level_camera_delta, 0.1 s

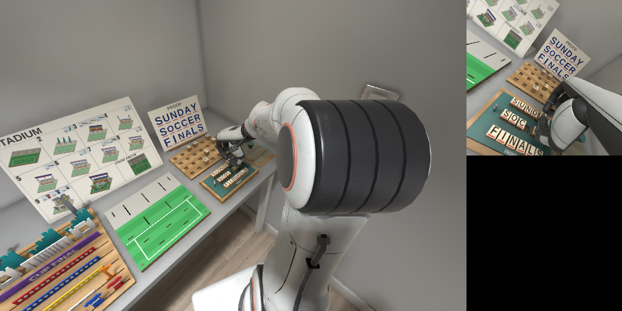R -15 590 572, 0 100 -1, -69 1 72, 3, tips 25 49 154, 25 83 156, 9 64 89, -14 60 80, -31 59 73. Camera 637, 0 70 72, 100 0 0

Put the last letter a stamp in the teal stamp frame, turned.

R500505500500500500497t501506497i501494497m500500500r500500500l501499501
